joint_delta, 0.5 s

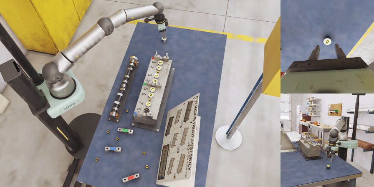R joints -5 70 -10 37 4 65 30, 798 6 69, 15 -9 -98, 49 87 -1, 51. Torso joints 575. Base. Camera 64 -971 1347, 23 46 -86, 83 -55 -7

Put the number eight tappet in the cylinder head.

R501512501498501488501500 B500500500
